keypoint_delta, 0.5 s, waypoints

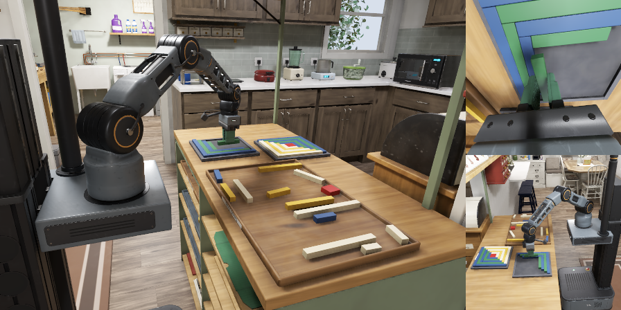R -12 372 1191, -1 100 -1, -41 0 91, 17. Base. Camera 435, 1 35 94, 100 -2 0

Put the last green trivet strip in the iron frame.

R500507501492500515509500486 B500500500
